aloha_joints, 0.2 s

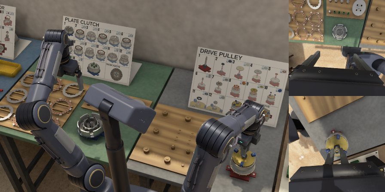R joints -48 14 -67 104 -7 65 -87, 388 -328 148, 0 0 -100, 95 -31 0, 18. L joints -15 -5 -21 75 -23 107 -13, 323 391 357, 0 0 -100, 0 -100 0, 110. Torso joints 476. Base. Camera -654 -397 1432, 65 30 -70, 37 -93 -6
[-0.263, -0.091, -0.360, 1.305, -0.399, 1.865, -0.224, 1.00, -0.841, 0.247, -1.169, 1.813, -0.120, 1.126, -1.516, 0.17, 0.476, 0.000, 0.000, 0.000]

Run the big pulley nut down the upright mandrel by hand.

[-0.263, -0.091, -0.360, 1.305, -0.399, 1.865, -0.224, 1.00, -0.825, 0.274, -1.176, 1.827, -0.091, 1.095, -1.542, 0.00, 0.476, 0.000, 0.000, 0.000]
